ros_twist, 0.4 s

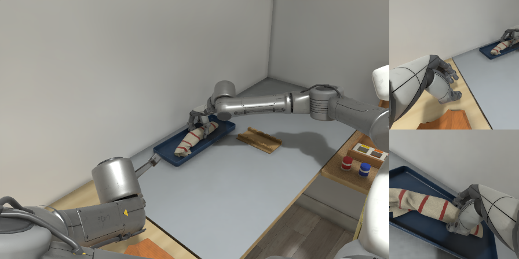R 817 -358 24, 1 7 -100, 100 -7 1, 42, tips 14 21 134, 25 79 135, 7 80 135, -11 44 71. L 610 136 168, -3 -37 -93, -100 10 0, 31, tips 15 -27 134, 26 -74 135, 7 -74 135, -11 -43 71. Base. Camera 91 482 747, 56 -63 -54, -76 -64 -5

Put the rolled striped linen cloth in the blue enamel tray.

right_twist: {linear: {x: 0.000, y: 0.001, z: 0.004}, angular: {x: 0.00, y: 0.00, z: 0.00}}
right_gripper: {position: 0.046}
right_thumb: {thumb_x: 0.000, thumb_y: 0.000, thumb_z: 0.000}
right_index: {index_x: 0.000, index_y: 0.000, index_z: 0.000}
right_middle: {middle_x: 0.000, middle_y: 0.000, middle_z: 0.000}
right_ring: {ring_x: 0.000, ring_y: 0.000, ring_z: 0.000}
left_twist: {linear: {x: 0.000, y: 0.000, z: 0.000}, angular: {x: 0.00, y: 0.00, z: 0.00}}
left_gripper: {position: 0.031}
left_thumb: {thumb_x: 0.000, thumb_y: 0.000, thumb_z: 0.000}
left_index: {index_x: 0.000, index_y: 0.000, index_z: 0.000}
left_middle: {middle_x: 0.000, middle_y: 0.000, middle_z: 0.000}
left_ring: {ring_x: 0.000, ring_y: 0.000, ring_z: 0.000}
cmd_vel: {linear: {x: 0.000, y: 0.000}, angular: {z: 0.000}}
